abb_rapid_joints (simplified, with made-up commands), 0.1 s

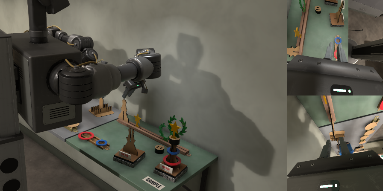R joints 89 -11 -98 53 -57 23 59, 563 172 172, -11 51 -85, -98 -20 0, 28. L joints 84 55 -88 133 -49 6 -95, 389 142 214, -3 -67 -74, -99 -7 10, 14. Torso joints 633. Base. Camera -346 -1138 817, 57 73 -37, 80 -59 6
T_ROB_R: MoveAbsJ [89.4,-11.1,-98.2,52.9,-56.5,22.5,59.3], v10, fine, tool0;
T_ROB_R: g_MoveTo 28.1;
T_ROB_L: MoveAbsJ [84.0,54.9,-87.8,133.2,-49.5,6.1,-95.1], v10, fine, tool0;
T_ROB_L: g_MoveTo 14.1;
Set_torso [633.1];
Set_base [0.0,0.0,0.0];

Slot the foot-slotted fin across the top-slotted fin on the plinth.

T_ROB_R: MoveAbsJ [88.9,-11.3,-98.5,52.3,-56.0,22.1,59.0], v50, fine, tool0;
T_ROB_L: MoveAbsJ [83.6,56.8,-87.5,132.7,-49.4,8.3,-105.1], v80, fine, tool0;
Set_base [0.1,0.0,0.0];
